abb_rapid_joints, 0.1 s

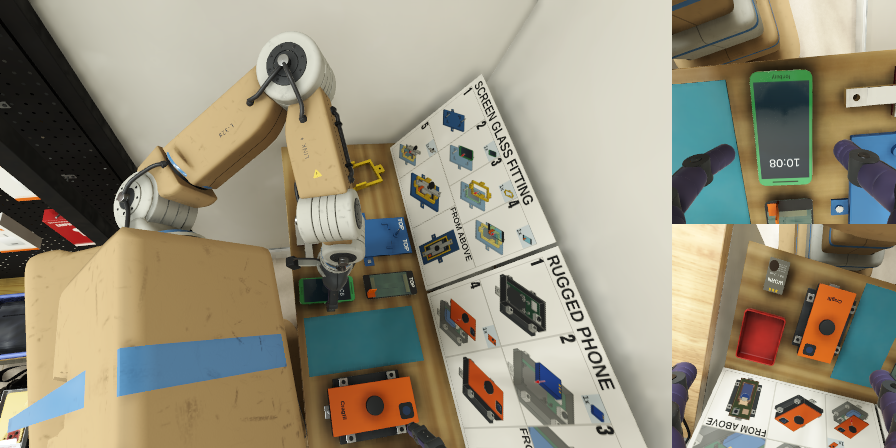R joints 168 21 -117 105 -84 67 70, 275 -211 303, 0 0 -100, 0 100 0, 126, tips 0 -74 146, 0 74 147. L joints 127 15 -106 127 -65 23 97, 286 133 69, 0 0 -100, 27 96 0, 74, tips 0 46 146, 0 -45 147. Torso joints 418. Base. Camera 139 -49 792, 26 38 -89, 93 -36 12
T_ROB_R: MoveAbsJ [168.0,21.2,-116.8,104.9,-83.8,67.3,69.7], vmax, fine, tool0;
T_ROB_R: g_MoveTo 126.1;
T_ROB_R: Set_thumb [0.0,-74.4,146.1];
T_ROB_R: Set_index [0.0,73.6,146.7];
T_ROB_L: MoveAbsJ [127.3,15.4,-105.6,127.4,-64.9,22.8,96.9], vmax, fine, tool0;
T_ROB_L: g_MoveTo 74.1;
T_ROB_L: Set_thumb [0.0,45.6,145.6];
T_ROB_L: Set_index [0.0,-45.1,146.8];
Set_torso [417.7];
Set_base [0.0,0.0,0.0];

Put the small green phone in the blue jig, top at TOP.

T_ROB_L: MoveAbsJ [126.1,15.1,-106.3,127.2,-64.8,21.4,96.7], vmax, fine, tool0;
T_ROB_L: g_MoveTo 74.4;
T_ROB_L: Set_thumb [0.0,45.7,145.5];
T_ROB_L: Set_index [0.0,-45.1,146.9];
Set_base [0.2,0.0,0.0];
